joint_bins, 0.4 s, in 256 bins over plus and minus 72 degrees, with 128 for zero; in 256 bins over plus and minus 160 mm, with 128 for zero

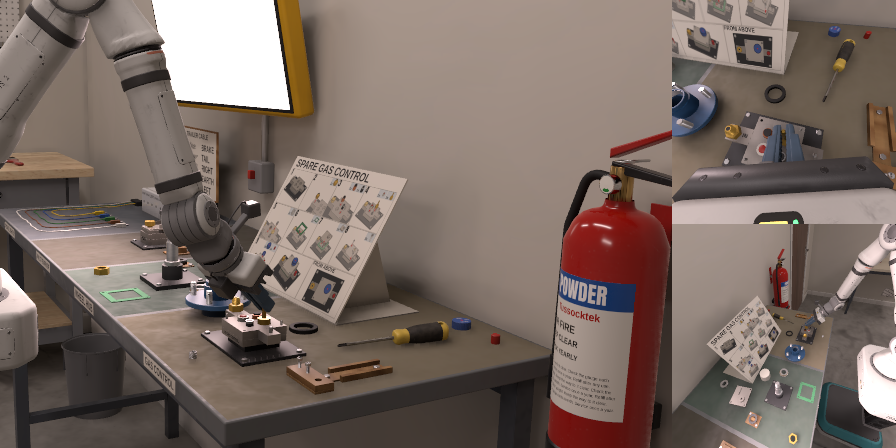R joints 40 31 131 101 38 26, 506 -199 80, 66 23 -71, 32 -95 0, 6. Torso joints 543. Camera -104 -1396 465, 52 83 -18, 85 -52 3

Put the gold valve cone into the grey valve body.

128 130 128 131 128 124 1 128
